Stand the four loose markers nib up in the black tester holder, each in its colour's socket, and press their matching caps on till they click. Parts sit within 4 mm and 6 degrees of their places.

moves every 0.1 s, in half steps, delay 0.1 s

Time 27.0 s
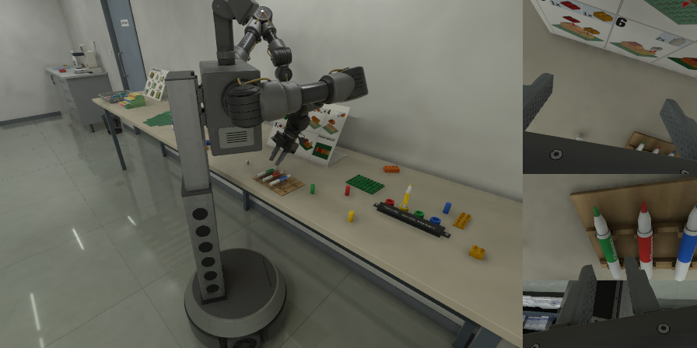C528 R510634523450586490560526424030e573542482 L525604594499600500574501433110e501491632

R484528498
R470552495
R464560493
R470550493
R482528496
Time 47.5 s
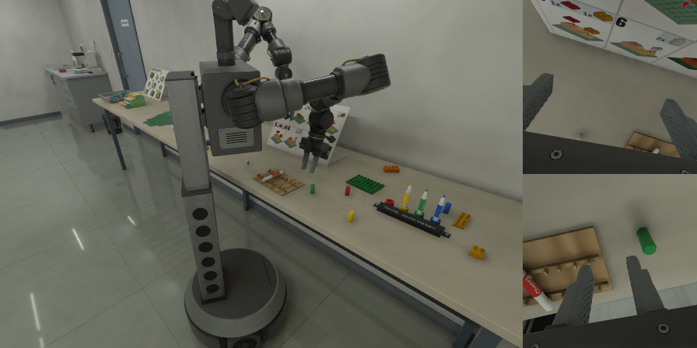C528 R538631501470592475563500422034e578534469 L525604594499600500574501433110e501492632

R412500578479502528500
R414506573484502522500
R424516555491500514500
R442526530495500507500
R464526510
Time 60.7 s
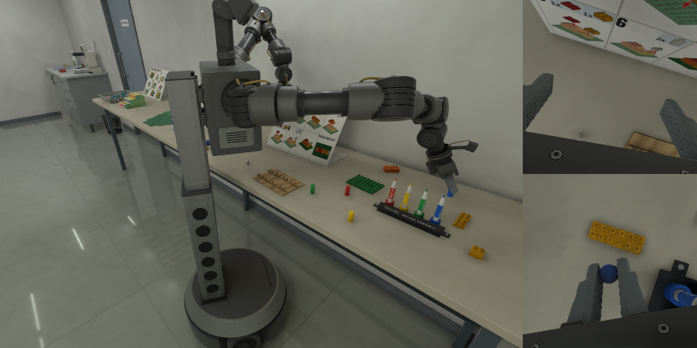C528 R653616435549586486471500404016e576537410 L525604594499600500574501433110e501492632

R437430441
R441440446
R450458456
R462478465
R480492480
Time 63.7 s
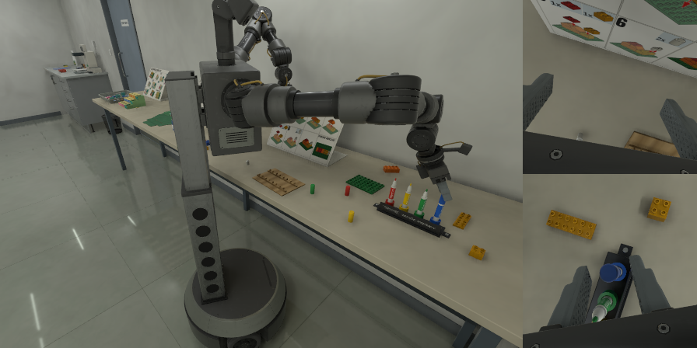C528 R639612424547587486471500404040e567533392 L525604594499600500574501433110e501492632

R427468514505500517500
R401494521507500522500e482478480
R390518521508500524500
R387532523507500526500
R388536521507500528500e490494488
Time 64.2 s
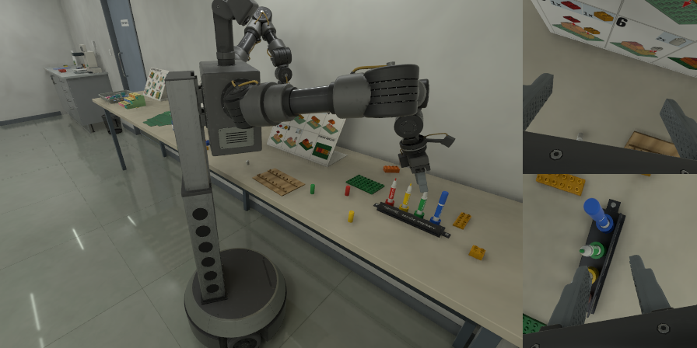C528 R616612428533594491471501404040e563529387 L525604594499600500574501433110e501492632

R387534523509500529500e491492490
R385532524509500529500e491500488
R383534523509500529500e492510486
R386536520507500528500
R394540521507500526500
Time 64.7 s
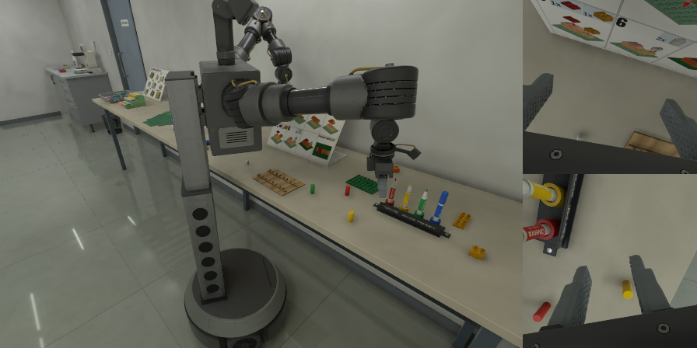C528 R589620434510599497471500404040e560530384 L525604594499600500574501433110e501492632

R406544519507500522500
R433548514
R459544506502500507500
R482528504
hold
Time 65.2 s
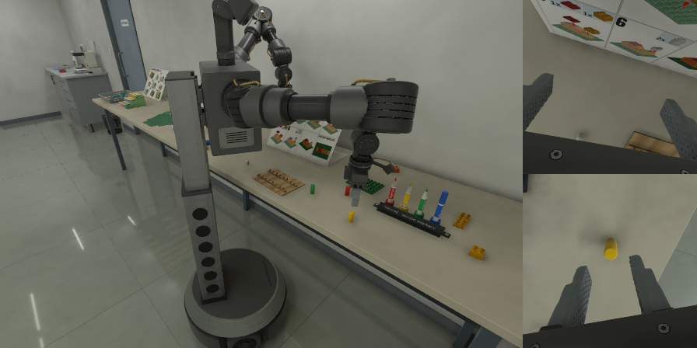C528 R574631437500600500471500404040e561536383 L525604594499600500574501433110e501492632

R499502502
hold
hold
R501532498
R501562498e511534510
R501572498e512538509
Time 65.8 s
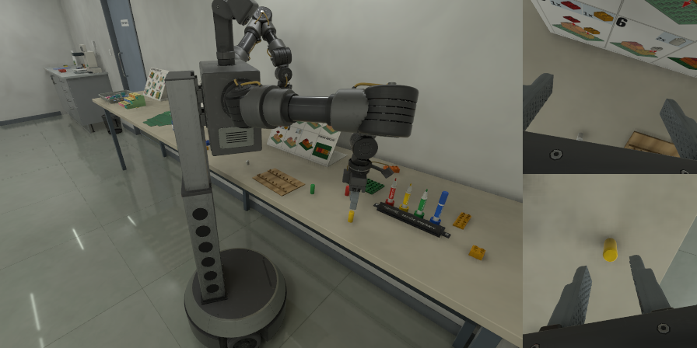C528 R574638437500600500471500404040e562540384 L525604594499600500574501433110e501492632

R500558500e510532512
R500534500
R498514499
hold
R497498501500500500460
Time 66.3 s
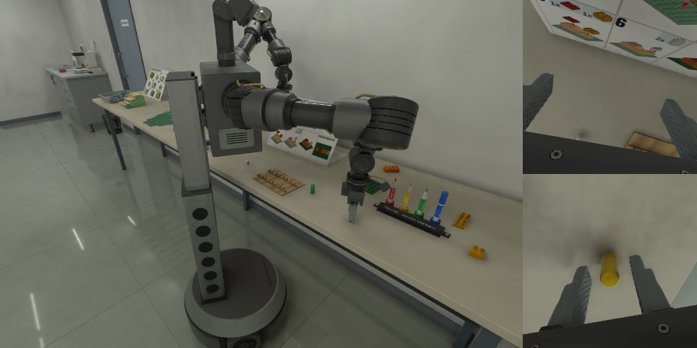C528 R574644437500600500471500404040e564544385 L525603594499600500574501433110e501492632

R500500500
hold
hold
hold
hold
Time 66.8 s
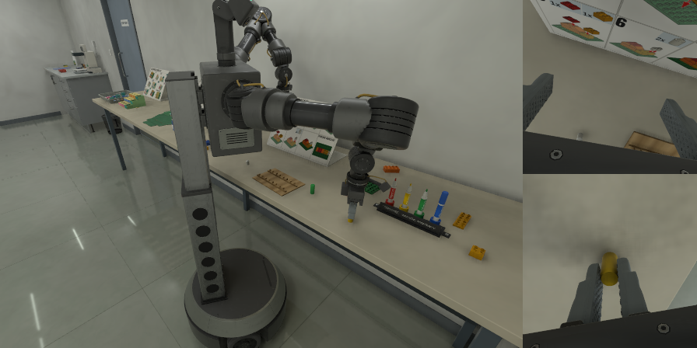C528 R574644437500600500471500404016e564544385 L525604594499600500574501433110e501492632

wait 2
R500474500
R504444501
R520418503
R537410505
R563416508
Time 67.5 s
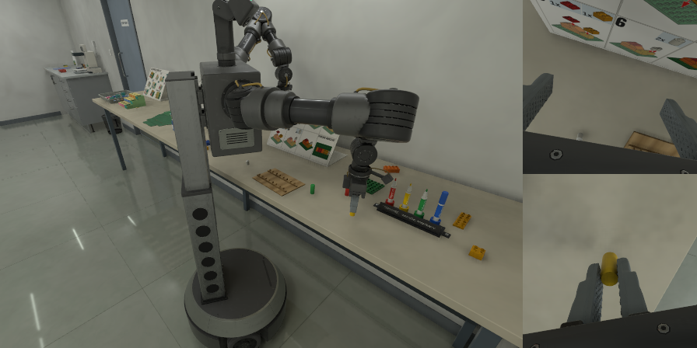C528 R578631437500600500471500404016e562536384 L525604594499600500574501433110e501492632

R581430511e512454526
R596440512e519458537
R600442511e521462542
R600444511e523466549
R596444512e522458557
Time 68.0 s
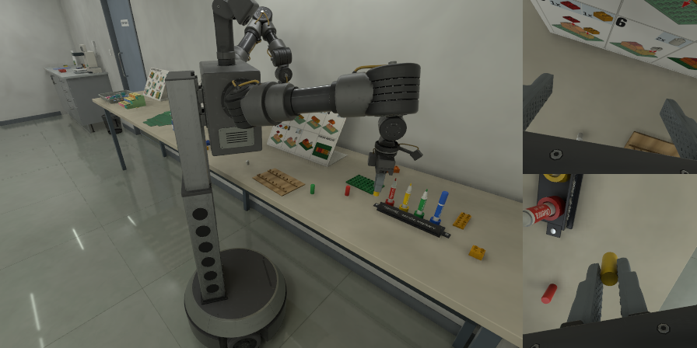C528 R600615440499600500471500404016e566526393 L525604594499600500574501433110e501492632

R594448511e523456566
R590454510e522462568
R576470509
R555486507
R529498502
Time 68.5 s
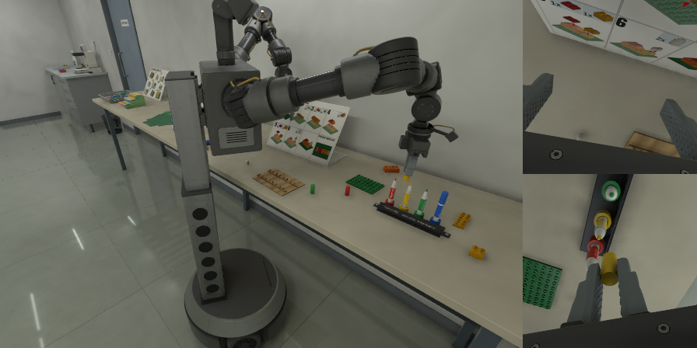C528 R619605442499600500471500404016e572519408 L525604594499600500574501433110e501492632

R511500500
hold
hold
hold
R500516500
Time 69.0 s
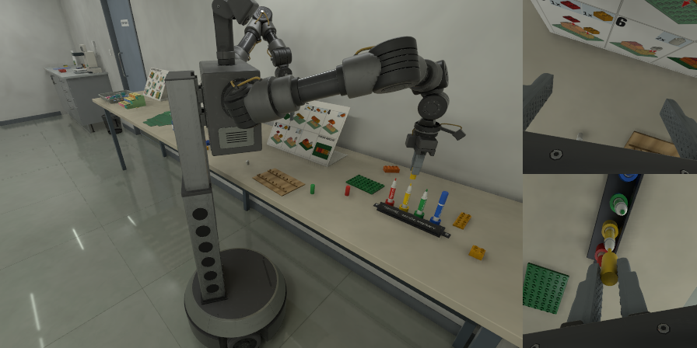C528 R622605442500600500471500404016e572519409 L525604593499600500574501433110e501492632

R500532500
R498542499
R500540500
R498540499
R500538500501502498500
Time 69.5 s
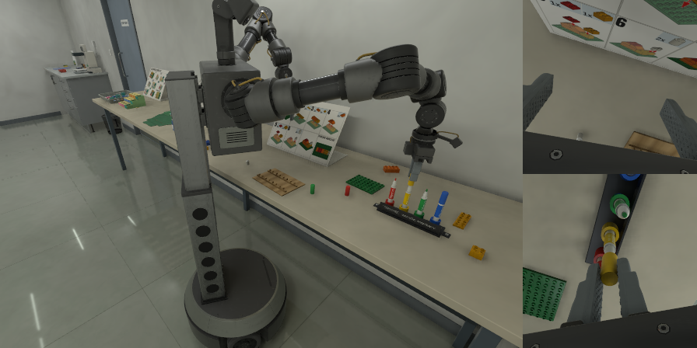C528 R622614442500600500471500404016e574525409 L525604594499600500574501433110e501492632

R499536502
R500532500
R499522497
hold
hold
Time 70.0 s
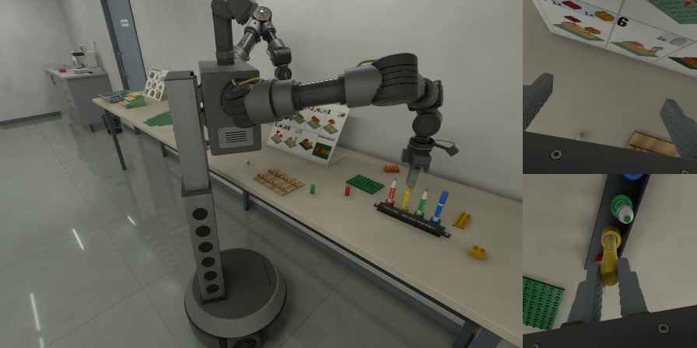C528 R621618442501600500470500405016e574528409 L524604594499600500574500433110e502492632

hold
R501512498
R501504498499498502518
R501502498
hold
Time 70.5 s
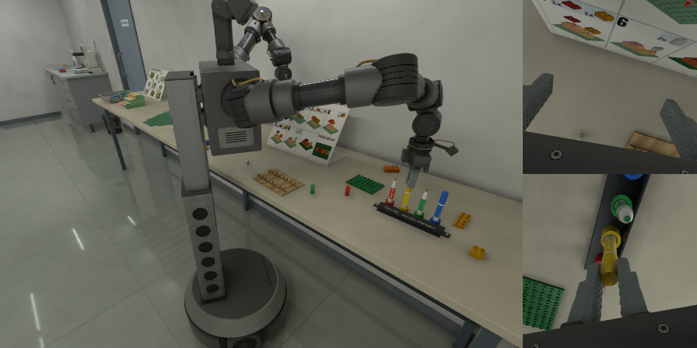C528 R622618442501600500471500404016e574527409 L525604594499600500574501433110e501492632

hold
hold
hold
R498494499500500500506
R497470501
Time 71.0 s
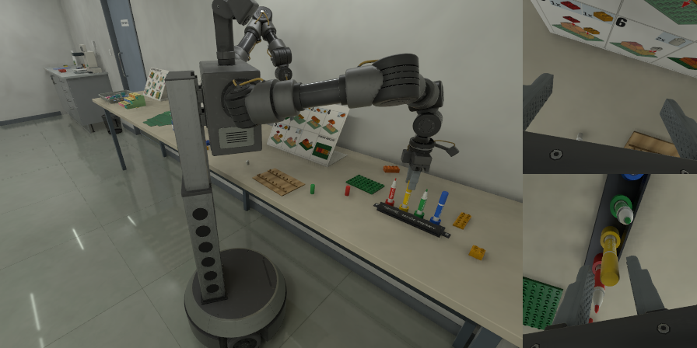C528 R622618442500600500471500404040e574527409 L525604594499600500574501433110e501492632

R493446508
R467444531
R440460554e490468498
R422488574e495482502
R415510580e502496511
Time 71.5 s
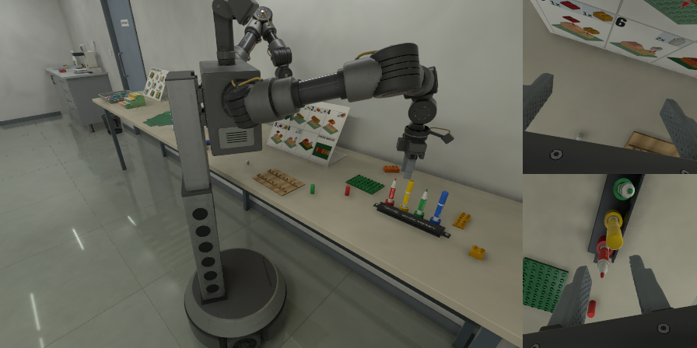C528 R614608449501600500471500404040e572520408 L525604594499600500574501433110e501492632

R413522581e510506521
R412524583e514508531
R415528582e518512539
R416540578e521520553
R429556566
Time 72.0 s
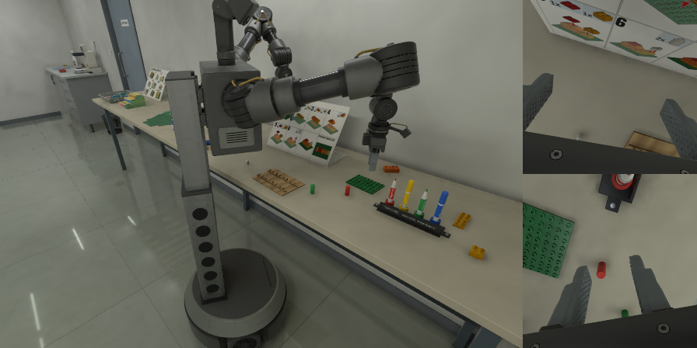C528 R593614469501600500471500404040e576523417 L525604594499600500574501433110e501492632

R445574550
R470574529
R485564512
R497536501
R498514499
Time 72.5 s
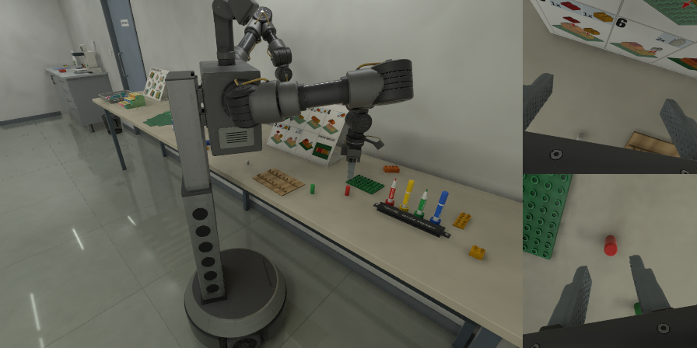C528 R583630478500600500471500404040e580534425 L525604594499600500574501433110e501492632

hold
hold
R500500500
R501518498
R501548498
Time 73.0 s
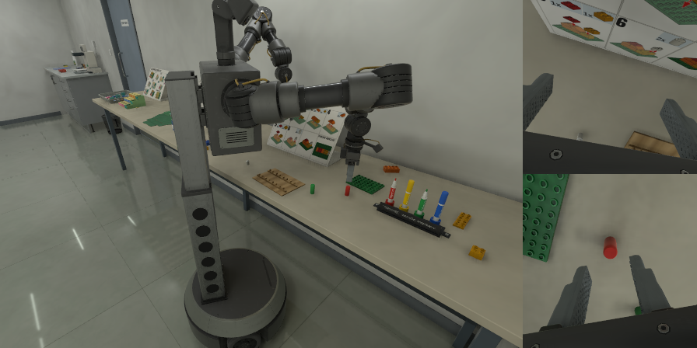C528 R583631479500600500471500404040e580534425 L525604594499600500574501433110e501492632

R500566500
R500564500
R500548500e504530508
Re502514501
hold
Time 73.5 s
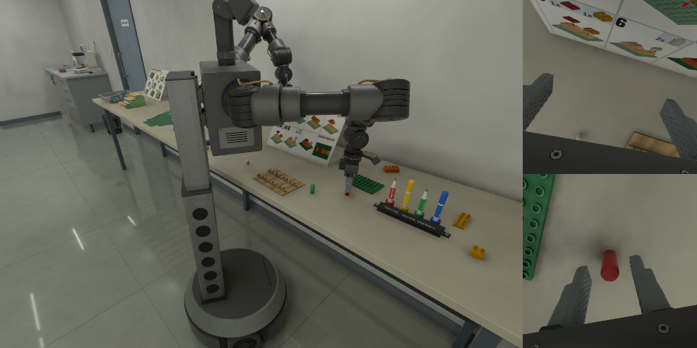C528 R583644478500600500471500404040e581544427 L525604594499600500574501433110e501492632

hold
R501502498500502500460
hold
hold
hold
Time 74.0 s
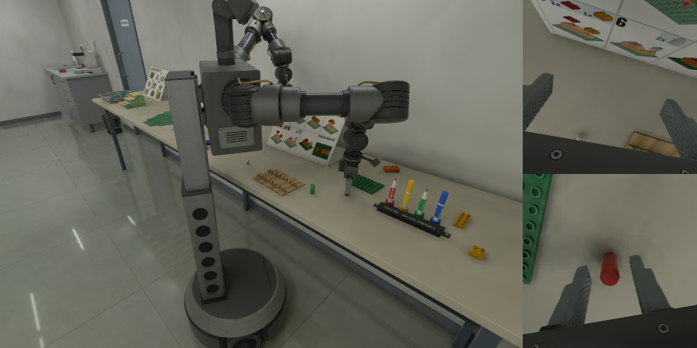C528 R583645478500600500470500405032e581544426 L525604594499600500574501433110e502492632

hold
hold
hold
hold
R500476500
R503448499
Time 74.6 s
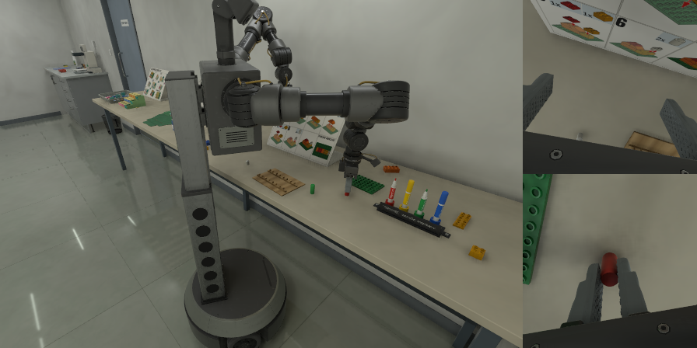C528 R583643478500600500470500405016e581543426 L525604594499600500574501433110e502492632

R509424493e492440482
R520416482e487434472
R536418466e482438461
R551424455e480446456
R560434446
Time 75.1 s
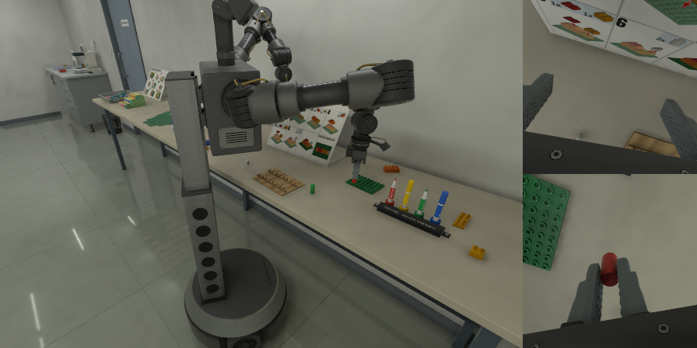C528 R590624472500600500470500405016e578529418 L525604594499600500574501433110e501492632

R564440442
R564444441
R564442441
R563446444
R557454449
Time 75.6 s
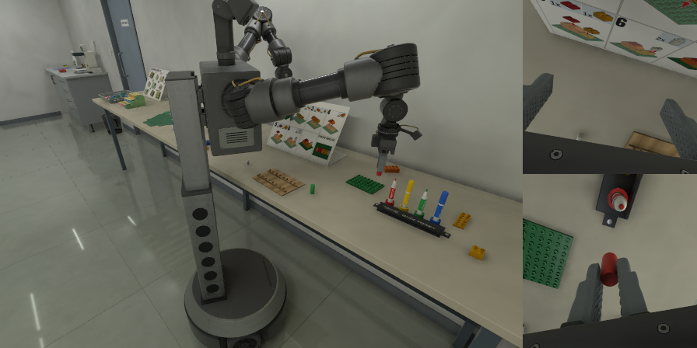C528 R607608457500600500470500405016e573521410 L525604594499600500574501433110e501492632

R547470458
R537486469
R519496483500498500500
R507500494
R500500500
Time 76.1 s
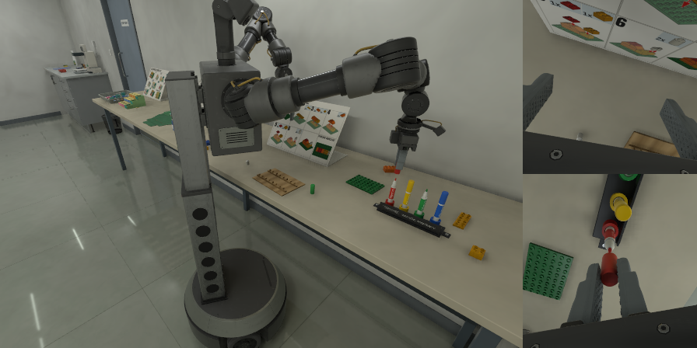C528 R613605451500600500471500404016e572519409 L525604594499600500574501433110e501492632

hold
hold
R500516500
R500532500
R500542500
R500540500e506516502
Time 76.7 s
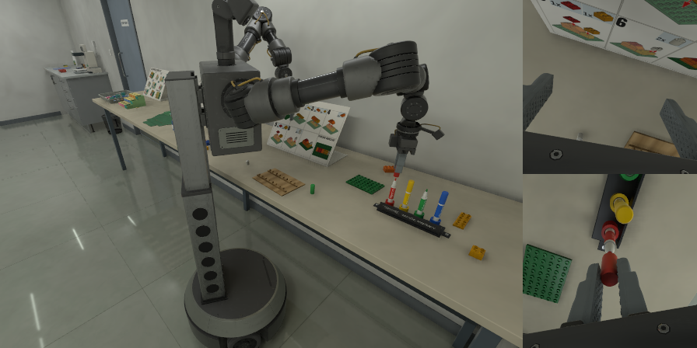C528 R613611451500600500471500404016e573522409 L525604594499600500574501433110e501492632

R500540500
R500538500
R500536500
R498532499
R501520498
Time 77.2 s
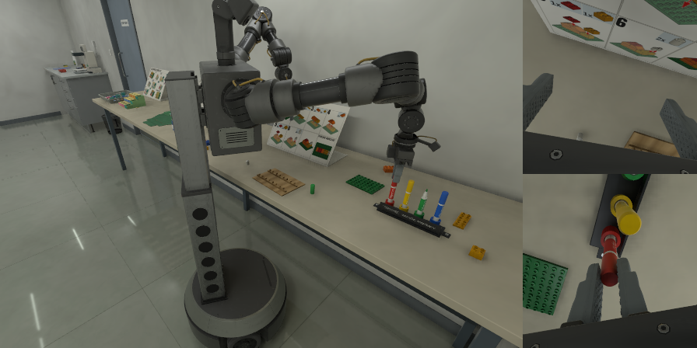C528 R613618451500600500471500404016e574526410 L525603594499600500574501433110e501492632

hold
R501520498
hold
hold
R501510498
R501502498500500500518
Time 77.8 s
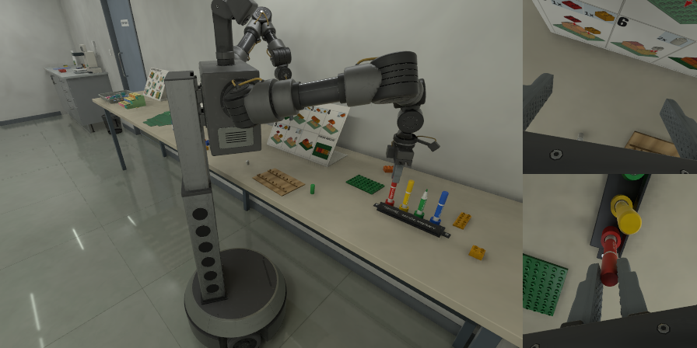C528 R613618451501600500471500404016e574527410 L525604594499600500574501433110e501492632

R501502498
hold
hold
R497492501502500501506
R492472504
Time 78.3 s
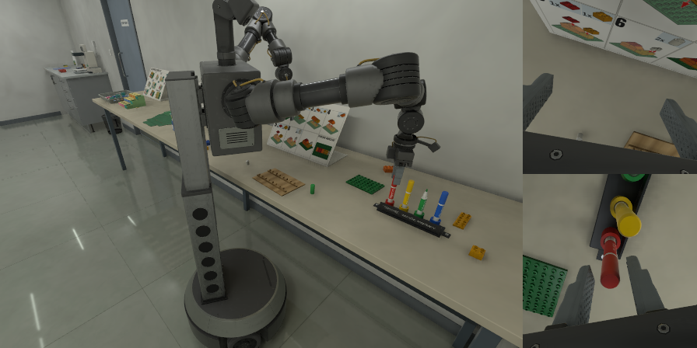C528 R613619451501600500471500404040e574526409 L525604594499600500574501433110e501492632

R479456510
R451464524
R417488540
R399508548
R394518551e504500512
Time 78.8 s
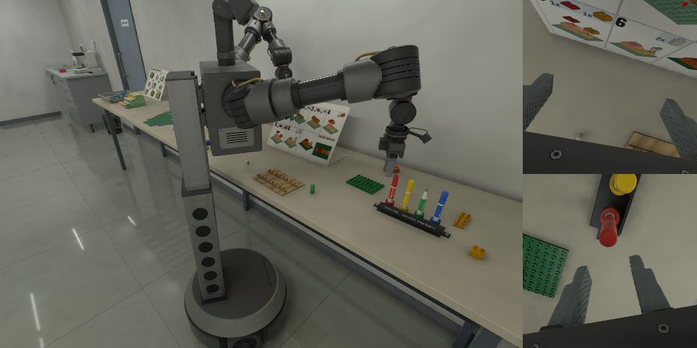C528 R602612457501600501471501404040e572523407 L525604594499600500574501433110e501492632

R396524551499500502500
R396524551
R393526552
R393524552
R394524551
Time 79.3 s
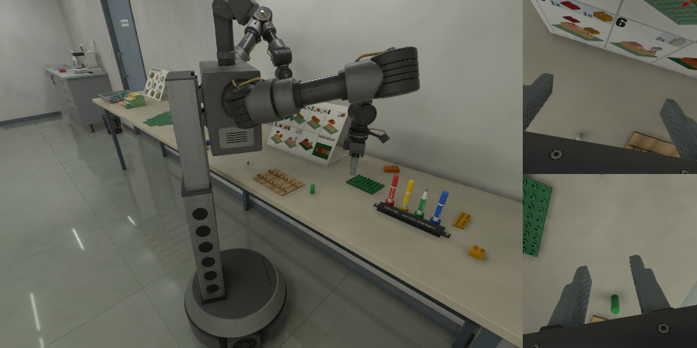C528 R573619471501600500471500404040e576525416 L525604594499600500574501433110e501492632

R397526549e520508584
R402532547
R411536544
R435542532
R461542518
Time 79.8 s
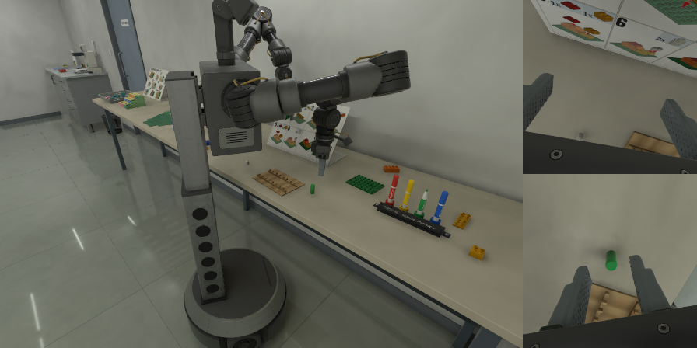C528 R550627482500600500471500404040e581530438 L525604594499600500574501433110e501492632

R483528506
hold
hold
R500500500
hold
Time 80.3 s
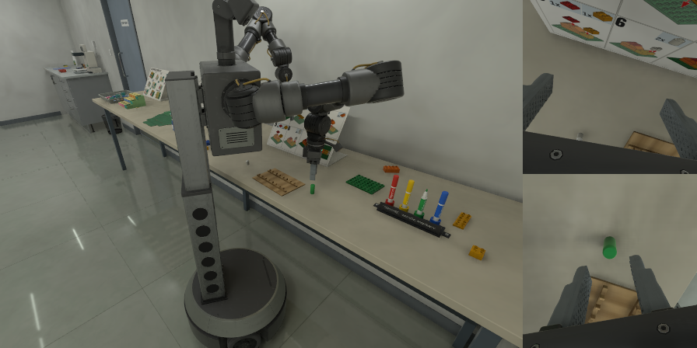C528 R548631483500600500471500404040e581534441 L525604594499600500574501433110e501492632

R500518500
R503548499
R503568499
R503566499
R500546500
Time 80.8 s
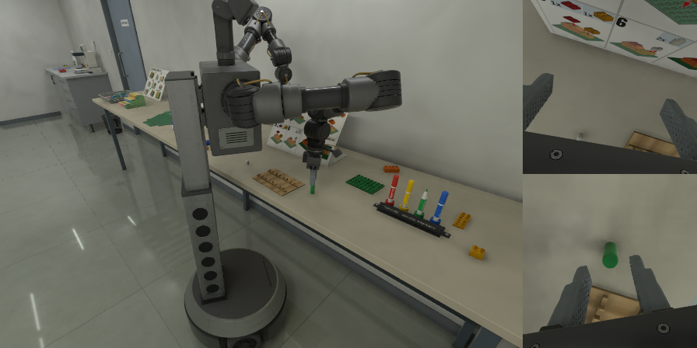C528 R549640483500600500471500404040e583545441 L525604594499600500574501433110e501492632

R498522499
hold
hold
R500500500500500500460
hold
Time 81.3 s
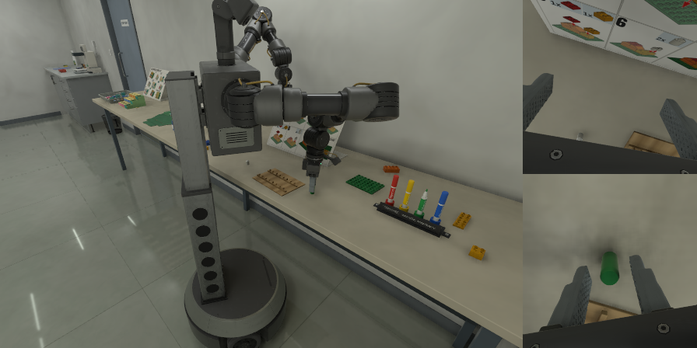C528 R548644483500600500471500404040e583548441 L525604594499600500574501433110e501492632

hold
R500500500
hold
hold
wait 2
R500470500
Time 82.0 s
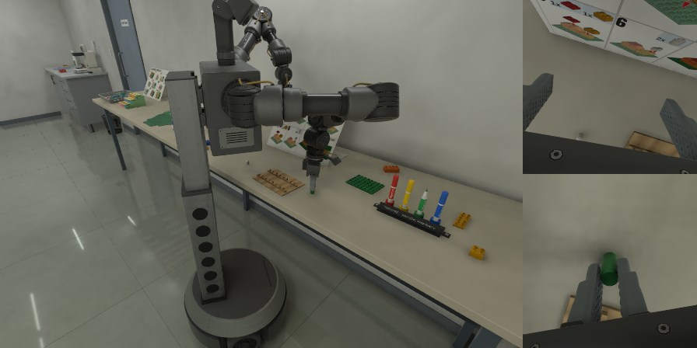C528 R549644483500600500471500404016e583548441 L525604594499600500574501433110e501492632

R505440498e496440494
R522416487e492410469
R542412473e485412437
R568422459
R586442446
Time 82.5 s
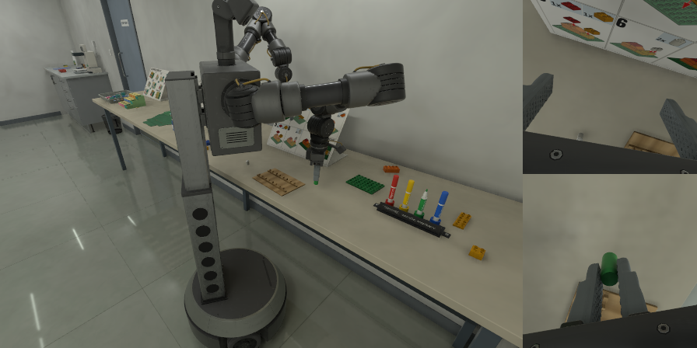C528 R554628480500600500471500404016e580530430 L525604594499600500574501433110e501492632

R596452442
R597456440
R596456442
R596454442e471472440
R596454442
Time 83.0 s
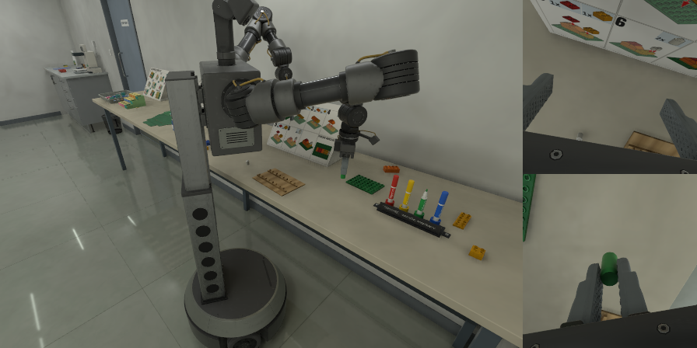C528 R580615464499600501471500404016e573523408 L525604594499600500574501433110e501492632

R599456440
R597458440
R596456442e483462494
R596454442e487458506
R598452442e494468515
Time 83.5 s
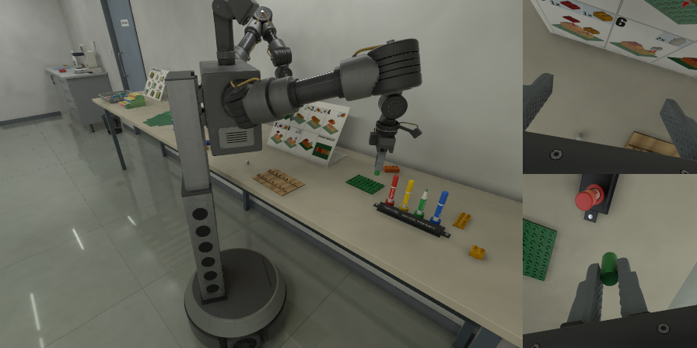C528 R602605450499600501471500404016e568516403 L525604593499600500574501433110e501492632

R598458442e502482522
R598466442
R591490444
R580518451
R552542468
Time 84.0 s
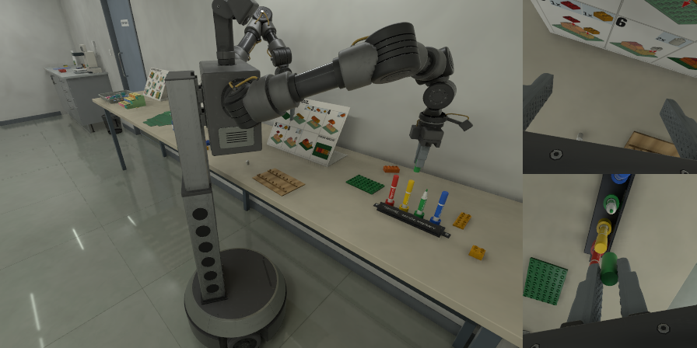C528 R627598435499600501471501404016e571515411 L525604594499600500574501433110e501492632

R524550486
R505538498
R500516500
hold
hold
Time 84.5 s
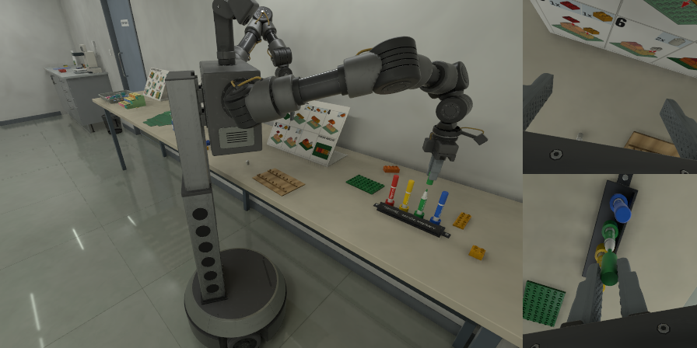C528 R630605433500600500471500404016e573520412 L525604593499600500574501433110e501492632

hold
R500516500
R500532500
R498542499
R499542502
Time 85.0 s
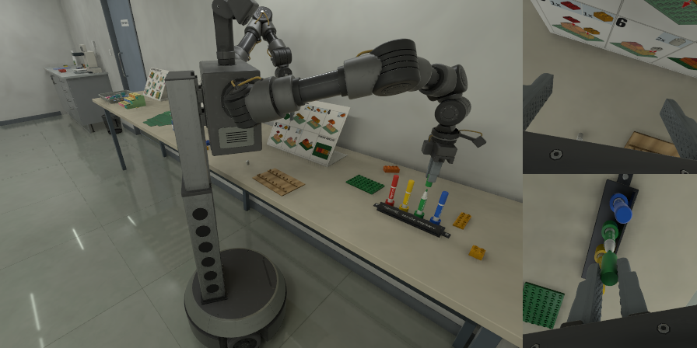C528 R630610433500600500471500404016e574523412 L525604594499600500574501433110e501492632

R500540500
R499538502
R500536500
R500530500e504528495
R498522499
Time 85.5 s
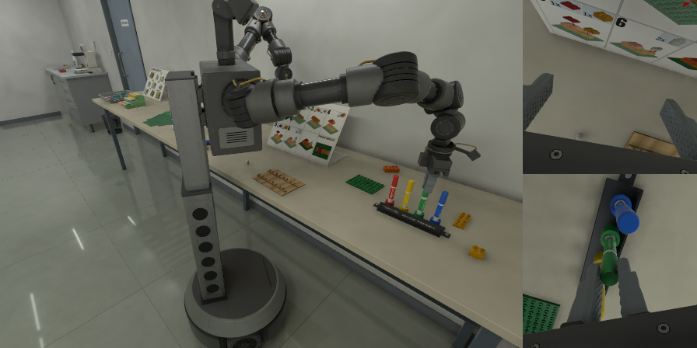C528 R630618433500600500471500404016e576528412 L525604594499600500574501433110e501492632

hold
R501520498
hold
hold
R501510498
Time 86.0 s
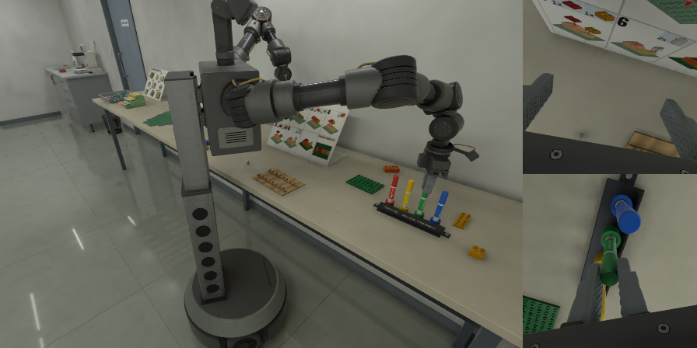C528 R630618433501600500471500404016e576529411 L525604594499600500574501433110e501492632

R501504498500500500518
R501502498
hold
hold
hold
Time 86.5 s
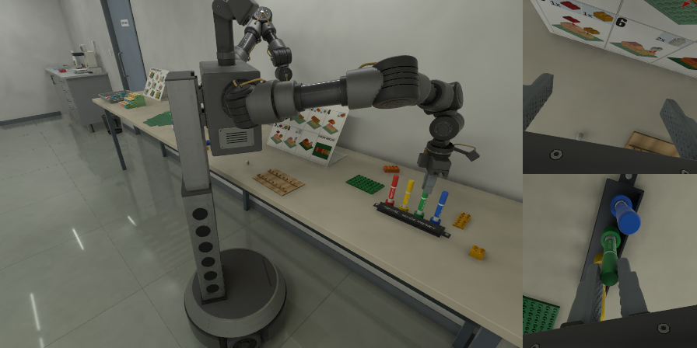C528 R630618433500600500471500404025e575529411 L525604594499600500574501433110e501492632

hold
R500494500
R500472500
R498446499
R485424501
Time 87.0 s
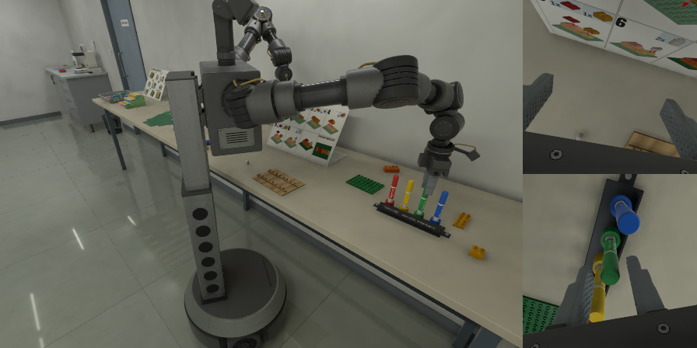C528 R630615433501600500471500404034e575526411 L525604594499600500574501433110e501492632

R465418502500500500540
R437430504499500502540
R418448504499500502540
R418466502500500500540e458460446
R431478502502500501531e464464459
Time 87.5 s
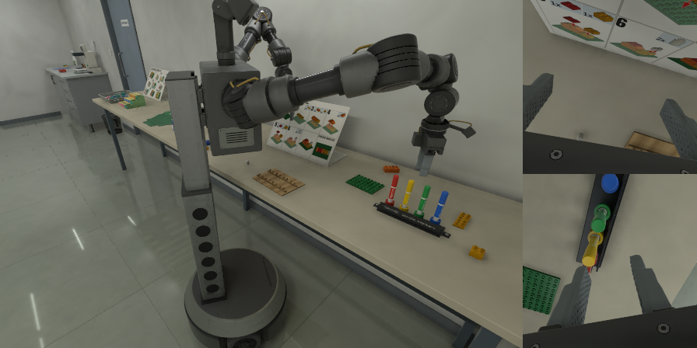C528 R616598434501600500471500404063e566515400 L525604594499600500574501433110e501492632

R456488503501500503500
hold
hold
hold
hold
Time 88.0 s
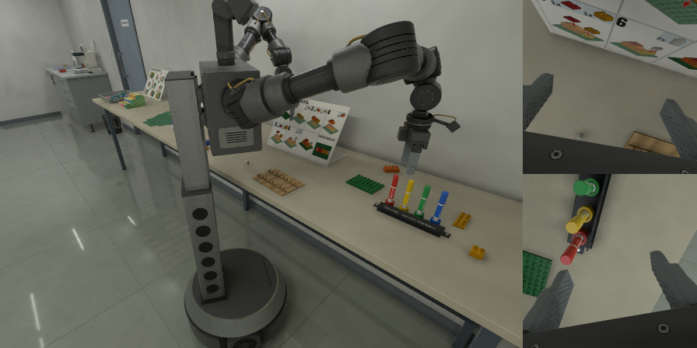C528 R610596434500600500471500404080e563513397 L525604594499600500574501433110e501492632

hold
hold
hold
hold
hold
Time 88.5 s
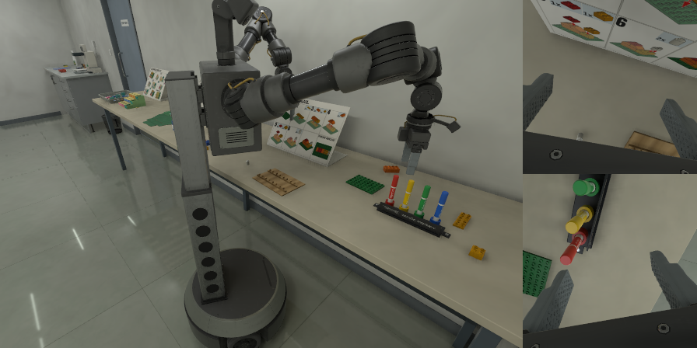C528 R610596434500600500471500404080e563513397 L525604594499600500574501433110e501492632

hold
hold
hold
hold
hold
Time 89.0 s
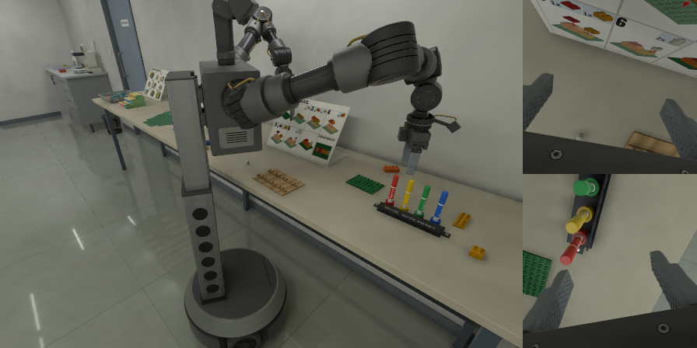C528 R610596434500600500471500404080e563513397 L525604594499600500574501433110e501492632

hold
hold
